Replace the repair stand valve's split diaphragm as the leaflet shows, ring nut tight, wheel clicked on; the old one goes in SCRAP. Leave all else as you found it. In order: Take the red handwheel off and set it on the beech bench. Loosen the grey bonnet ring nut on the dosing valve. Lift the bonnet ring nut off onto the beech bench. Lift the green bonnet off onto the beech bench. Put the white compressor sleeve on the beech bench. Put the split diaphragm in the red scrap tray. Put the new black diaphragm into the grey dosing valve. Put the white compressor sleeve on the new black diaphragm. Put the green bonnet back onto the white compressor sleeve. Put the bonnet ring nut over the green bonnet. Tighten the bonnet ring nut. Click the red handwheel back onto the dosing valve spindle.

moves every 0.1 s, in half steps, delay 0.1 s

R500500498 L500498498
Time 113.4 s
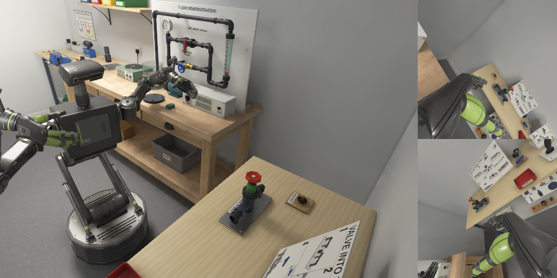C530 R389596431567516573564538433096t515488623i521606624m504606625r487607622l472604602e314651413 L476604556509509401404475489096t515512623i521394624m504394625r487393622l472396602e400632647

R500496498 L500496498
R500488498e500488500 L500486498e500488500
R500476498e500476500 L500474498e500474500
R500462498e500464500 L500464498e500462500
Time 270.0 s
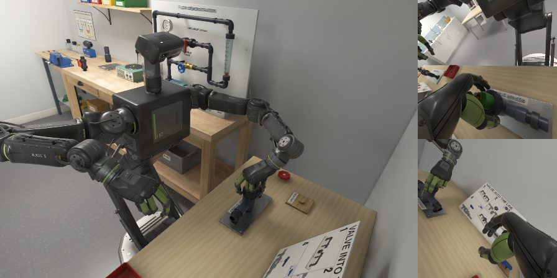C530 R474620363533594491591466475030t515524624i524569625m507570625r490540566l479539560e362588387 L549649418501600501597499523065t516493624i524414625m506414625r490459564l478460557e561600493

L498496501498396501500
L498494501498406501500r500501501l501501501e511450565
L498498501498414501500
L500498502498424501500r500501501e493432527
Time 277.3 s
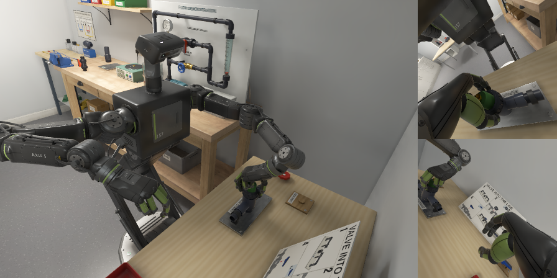C530 R474620362533594491591466475030t515524624i524569625m507570625r490540566l479539560e362588387 L549649418499600499591501460057t517491625i524419626m506419625r490457556l478458551e550601475

hold
Lt499500500i500497500m500497500r500501502l500501501
Lr500502506l501502505
L499498504500476498500r500502504l500502504e514494518
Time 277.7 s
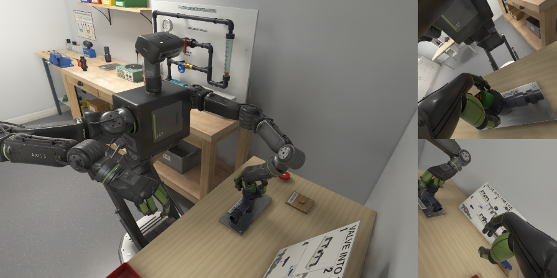C530 R474620362533594491591466475030t515524624i524569625m507570625r490540566l479539560e362588387 L549649418499600500591500460065t516494625i524414626m506414625r490458557l478459551e550601475

L500500502500432498500t499499500i499500500r500503504l501501506
L501500504500402500500r500502504
L501498504500392502500l501500504e558500605
L499498504498390501500l500500502
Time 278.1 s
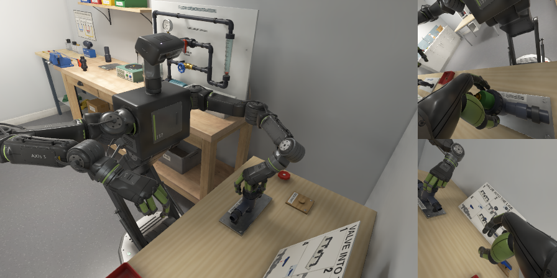C530 R474620362533594491591466475030t515524624i524569625m507570625r490540566l479539560e362589387 L550650418501600501599499511064t515493625i524414626m506414625r490461563l479461558e557601486

L498496501498390501500r500499502
L498498501498396501500e525472589
L498498501498406501500
L498498501498414501500e503440546
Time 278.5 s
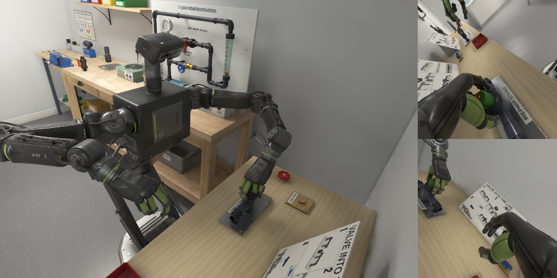C530 R474620362533594491591466475030t515524624i524569625m507570625r490540566l479539560e362589387 L550650418501600501562499578064t515493625i523414626m506414625r490460565l478461559e566597507

L500498502498424500500r500500501
L500496502498432500500
L499498504500434502500
L499498504500436500500e486454490
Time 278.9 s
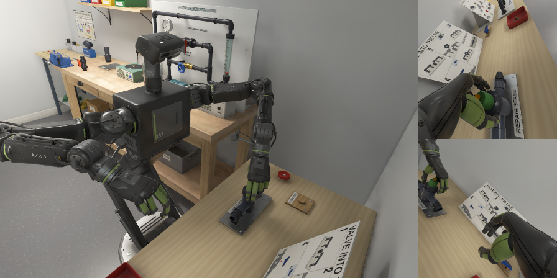C530 R474620362533594491591466475030t515524624i524569625m507570625r490540566l479539560e362588387 L550650418500600500512500599064t515493625i523414626m506414625r490460566l478461559e565584514

L500498502500436500500e493486486
L500498502500434500500e502518484
L501498502500428500500e506536477
L501498502500412500500
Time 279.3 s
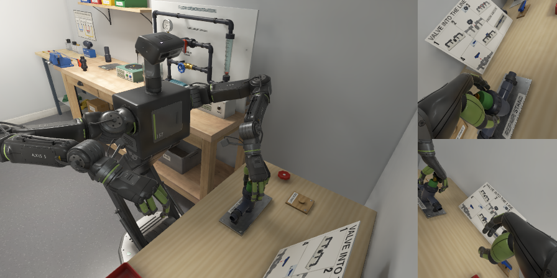C530 R474620362533594491591466475030t515524624i524569625m507570625r490540566l479539560e362588387 L549650418500600501463499593064t515493625i523414626m506414625r490460566l478461559e564581512

L500498502500396500500
L500496502500392498500
L500496502500390498500
L499498504500390498500e457500409
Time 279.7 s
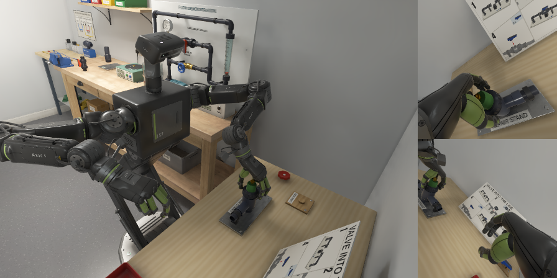C530 R474620362533594491591466475030t515524624i524569625m507570625r490540566l479539560e362588387 L550649418500600500410500543064t515493625i523414626m506414625r490460566l478461559e561583499

L499498506502390500500e450498411
L501498504502390500500
L499498504502392500500
L499498504502392500500
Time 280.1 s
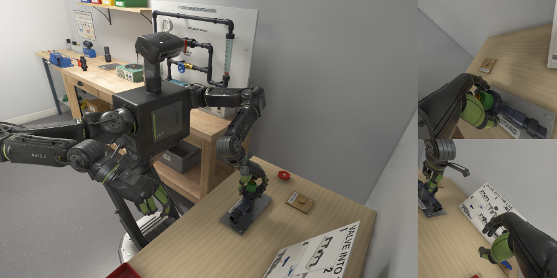C530 R474620362533594491591466475030t515524624i524569625m507570625r490540566l479539560e362588387 L550649418500600499407500463064t515493625i523414626m506414625r490460566l478461559e552584481

L499498504500406500500
L497498503500446500500
hold
L499498504500498500500
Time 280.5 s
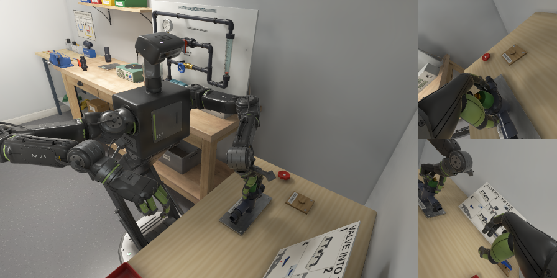C530 R474620362533594491591466475030t515524624i524569625m507570625r490540566l479539560e362588387 L549649418500600500440500420064t515493625i523414626m506414625r490460566l478461559e545590472

hold
hold
Lt500496500i500504500m500505500
hold
Lt500496500i500504500m500505500
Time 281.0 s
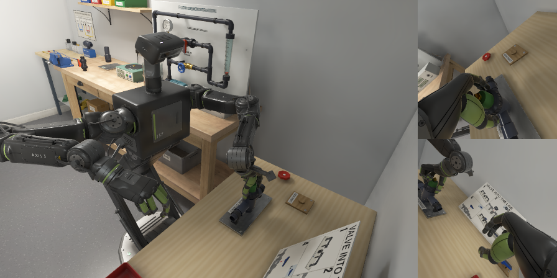C530 R474620362533594491591466475030t515524624i524569625m507570625r490540566l479539560e362588387 L549649418500600500440500420063t515492625i523414626m506414625r490460566l478461559e545591471

Lt500496500i500504500m501500500
Lt500496500i500500499
Lt500501500m500501500
Lt500496500i500502500m499504500r500500499
Lt500492499i500505500m499506499r500500497l501500498
L501498504500514500500t500489499i500506500m500507499e498480501
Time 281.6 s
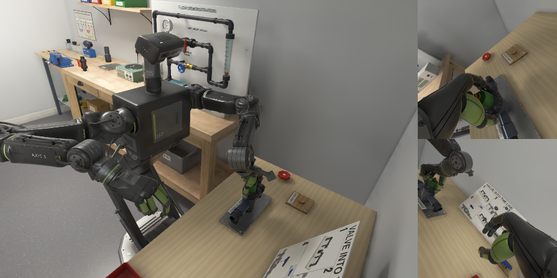C530 R474620362533594491591466475030t515524624i524569625m507570625r490540566l479539560e362588387 L549649418500600500440500420057t515488625i524417625m506417626r490460566l478461559e545591471

L500498502500554500500r500500497l501500497e501440521
L501498504500590500500t500488499i499507500m500507499r500500497e513432538
L501500504500606500500t501489499r500500497l500500498
L501500502500608500500i499506500r500500497l500500498
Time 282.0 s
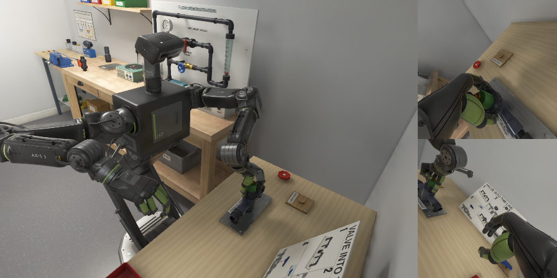C530 R474620362533594491591466475030t515524624i524569625m507570625r490540566l479539560e362588387 L550649418500600500415500447054t515487624i524418625m506418625r490460562l479460556e546581476

L500500502500608502500r500500497l500500498
L500500502500608502500
L500500502500608500500t500488499r500499497l500499498e542500585
L500500502500608500500
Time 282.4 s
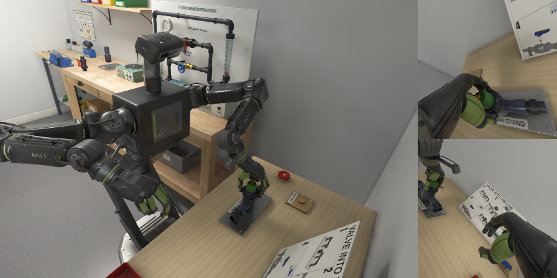C530 R474620363533594491591466475030t515524624i524569625m507570625r490540566l479539560e362588387 L550649418500600500403500526054t515488625i523419625m506419625r490460559l479460554e556578492

L498500501500606502500e533514583
L498502501500600502500m501506499r499499499l500499498
L500500502500588502500
L500500502500578502500e512516536
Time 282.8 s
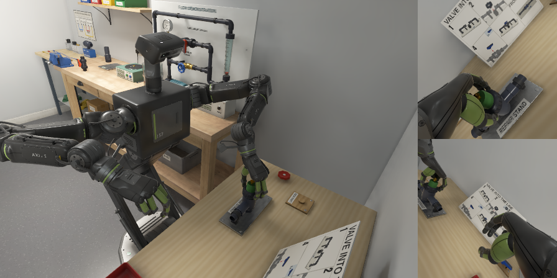C530 R474620363533594491591466475030t515524624i524569625m507570625r490540566l479539560e362588387 L550650418500600501450499587054t515488625i523419625m506419625r490459557l478459552e563580509

L498500501498572501500r500498499
L498500501498570501500
L500500502500568502500e507530504
L500500502500566500500
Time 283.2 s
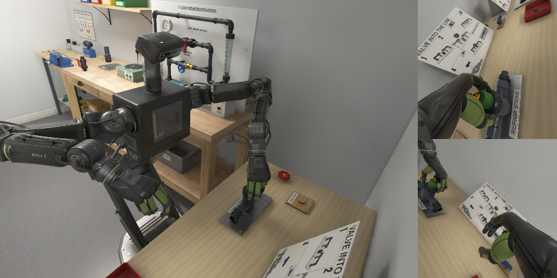C530 R474620362533594491591466475030t515524624i524569625m507570625r490540566l479539560e362588387 L550650418500600500503500600054t514488625i523420626m506419625r490458556l478459551e565585515

L498500501500572500500
L498498501500580500500
L500498502500588500500
L500498502500598500500e484532426
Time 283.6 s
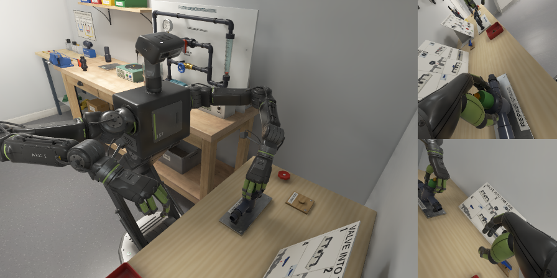C530 R474620362533594491591466475030t515524624i524569625m507570625r490540566l479539560e362588387 L550650418500600500554500584054t515488625i524420626m506419625r490457556l478459551e566595511

L498498501500606500500
L498498501500610500500
L500498502500610500500e446504387
L499496504500610498500
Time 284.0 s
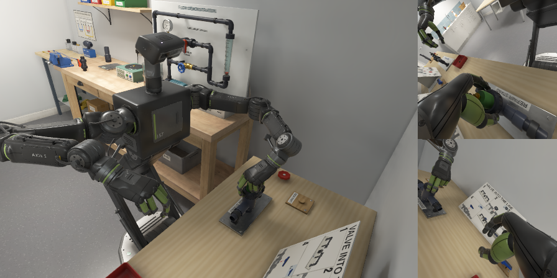C530 R474620362533594491591466475030t515524624i524569625m507570625r490540566l479539560e362588387 L550650418500600500597500524054t516488625i524420626m506420625r490457556l478459551e561601493

L499496504500596498500
L499496504502556499500
Lt497487498m500505499
hold
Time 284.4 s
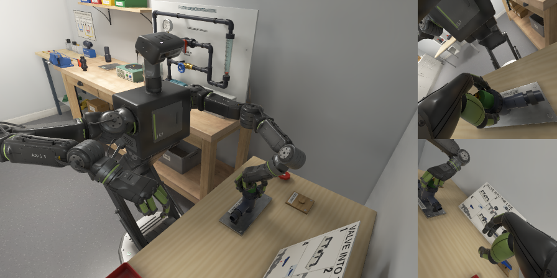C530 R474620362533594491591466475030t515524624i524569625m507570625r490540566l479539560e362588387 L550650418499600499592501461054t517488625i524419626m506419625r490457556l478459551e550601476

hold
Lt499492500i500503500m500504500
Lt501498500i500501500m500501500
Lt501502500i500498500m500499500
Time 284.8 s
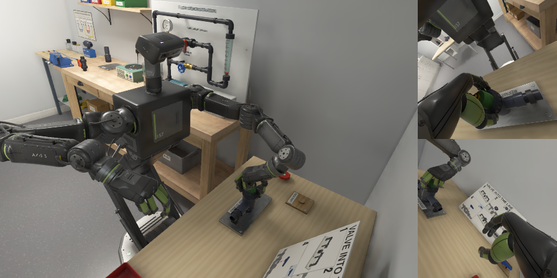C530 R474620362533594491591466475030t515524624i524569625m507570625r490540566l479539560e362588387 L550650419500600500592500460054t515488624i524419626m506419625r490457556l478459551e550601475

Lt501503500i500496500m500496500
L500496502t500504500i500495500m500495500
Lt500503500
Lr500501502l500501501
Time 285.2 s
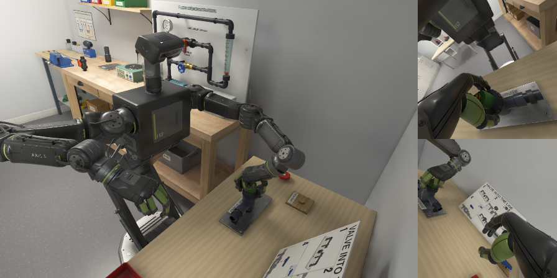C530 R474620362533594491591466475030t515524624i524569625m507570625r490540566l479539560e362588387 L549650418500600500592500460061t516491625i524415626m506415626r490457556l478459551e550600475

Lt499501500r500503503l501502505
L499500504500488500500t499500500r500502506l500501504
L499500504500446500500r500501504l500501503e535500548
L501500504500408500500l500501505
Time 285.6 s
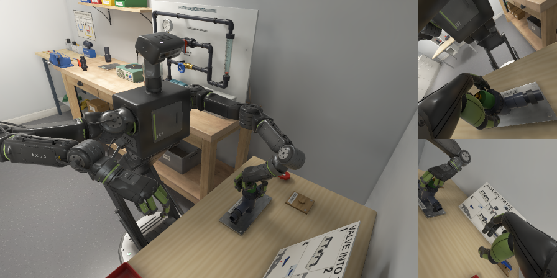C530 R474620362533594491591466475030t515524624i524569625m507570625r490540566l479539560e362588387 L549650418500600500593500463065t516493625i524414626m506414626r490460559l478460554e550601476

L501498504498394500500r500500502l501501504e562502606
L499498504498392501500r500500502l501500504
L498496501498390501500r500500502e540482603
L498498501498392501500r500500502
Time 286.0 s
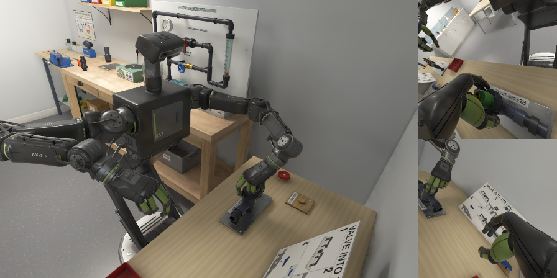C530 R474620363533594491591466475030t515524624i524569625m507570625r490540566l479539560e362587387 L550650418501600501594499535064t515493625i524414626m506414626r490460563l479461559e562601496

L496496501498402501500r500500502
L498498501498412501500r500500502e505446553
L500498502498422501500
L500498502498432500500e490432516
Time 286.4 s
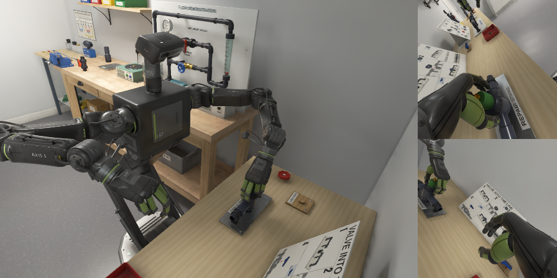C530 R474620362533594491591466475030t515524624i524569625m507570625r490540566l479539560e362588387 L550650418500600501546499589064t515493625i524414626m506414626r490460565l479461560e566592512

L500498502500436500500
L500498502500438500500
L499498504500438500500e490474489
L499498504500436500500e501508490
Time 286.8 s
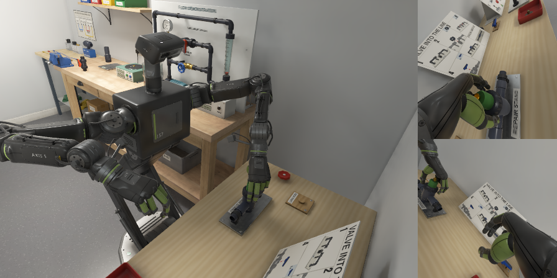C530 R474620362533594491591466475030t515524624i524569625m507570625r490540566l479539560e362588387 L550650418500600500498500600064t515493625i524414626m506414626r490460566l479461560e563578513

L501498502498434500500e506528485
L502498500498422500500e502530468
L502498500500404500500
L500498502500394500500
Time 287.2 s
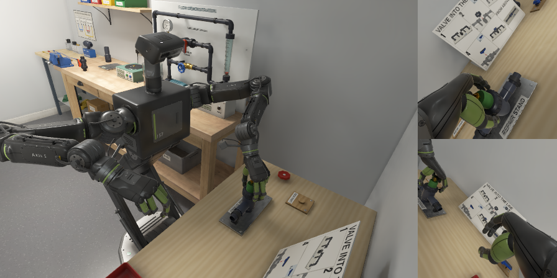C530 R474620363533594491591466475030t515524624i524569625m507570625r490540566l479539560e362588387 L550650418500600500449500586064t515493625i524414626m506414626r490460566l479461560e563582509

L500496502500390498500e465492409
L499498504500390498500
L499498504502392500500e454498412
L500498506502392500500e451500417
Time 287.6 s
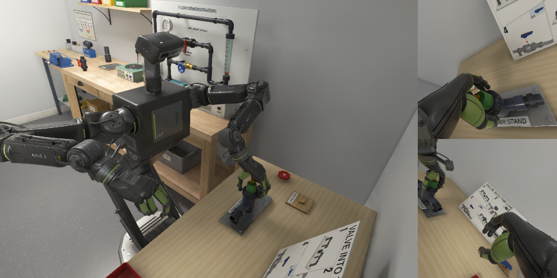C530 R474620362533594491591466475030t515524624i524569625m507570625r490540566l479539560e362588387 L550650418500600499403500523064t515493625i524414626m506414626r490460566l479461560e557582491

L501496504502390500500
L499500506502390500500e451514432
L497498503500392500500
L498494501500424498500e474532463
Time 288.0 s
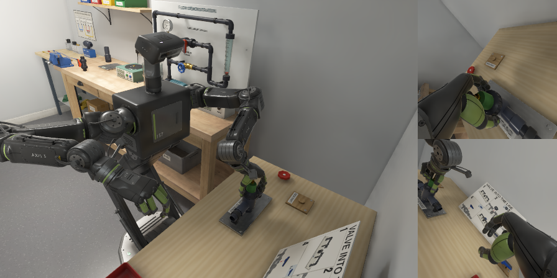C530 R474620362533594491591466475030t515524624i524569625m507570625r490540566l479539560e362588387 L550650418500600500417500444064t515493625i524414626m506414626r490460566l479461560e547584476

L497498503500468500500
hold
hold
Lt500498500i500501500m500503500
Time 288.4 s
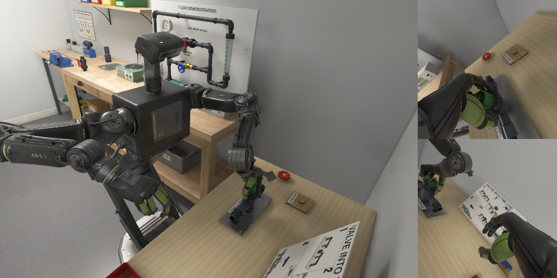C530 R474620362533594491591466475030t515524624i524569625m507570625r490540566l479539560e362588387 L550650418500600500441500420064t515493625i524414626m506414626r490460566l479461560e545588471

Lt500495500i500504500m500505500
Lm500505500
Lt500496500i500504500m500505500
Lt500496500i500505500m500502500
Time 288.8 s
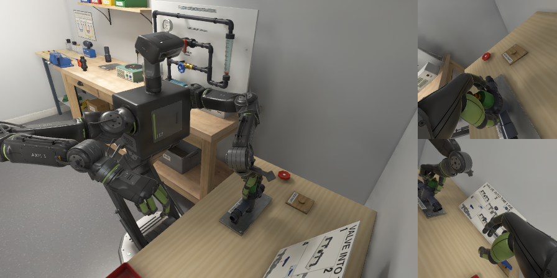C530 R474620362533594491591466475030t515524624i524569625m507570625r490540566l479539560e362588387 L549650418500600500440500420058t515489625i524417626m506417626r490460566l479461560e544588471

Lt500501500m500500499
Lt500499500i499500500m500502500
Lt500494499i499501499m500504499r500500499l500500499
L500498502500502500500t500489499i499503499m500506499r500500497l500500497
L500498502500534500500i500504500l501500497e500472508
L501500502500578500500t500489499i500506500m500507499r500500497
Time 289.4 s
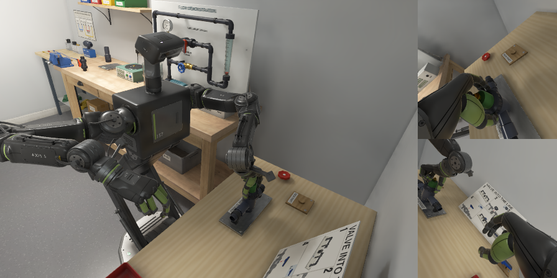C530 R474620362533594491591466475030t515524624i524569625m507570625r490540566l479539560e362588387 L550650418500600500437500422054t515488624i523418625m506419625r490460564l479461558e545588471

L501500504500602500500r500500497l501499497e527456548
L501500504500608500500
L500500502500610502500r500500497
L500500502500610502500r500500497l500500498
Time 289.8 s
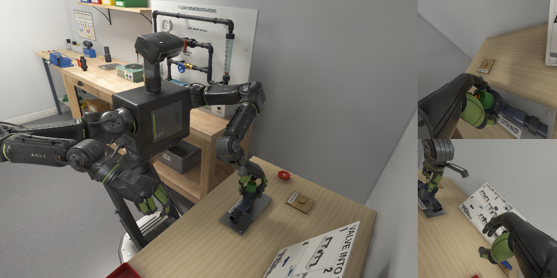C530 R474620362533594491591466475030t515524624i524569625m507570625r490540566l479539560e362588387 L550650418500600500401500487054t515488624i524419625m506419625r490460561l479460555e550579481

L500500502500610500500
L498500500500610500500m500506499r500499497l500500498
L498500500500608502500e534510585
L498500501500604502500
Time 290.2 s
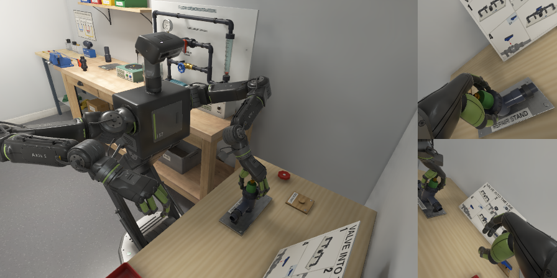C530 R474620363533594491591466475030t515524624i524569625m507570625r490540566l479539560e362588387 L550650418500600501423500564054t514488624i524419625m506420625r490459558l479460553e560579499

L498500501500594502500t502489499r499499499l500499499
L498500501500580502500
L497500503498572501500
L498500501498570500500r500498499l500499499
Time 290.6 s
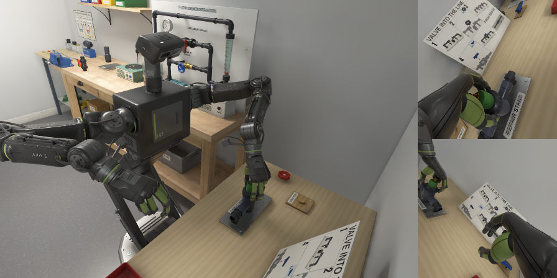C530 R474620362533594491591466475030t515524624i524569625m507570625r490540566l479539560e362588387 L550650418500600501479499598054t515489624i524419625m506420625r490458556l478459552e564582513

L498500501500570500500
L498498501500568500500e511562499
L498498501498564501500e509574496
L497498503498540501500
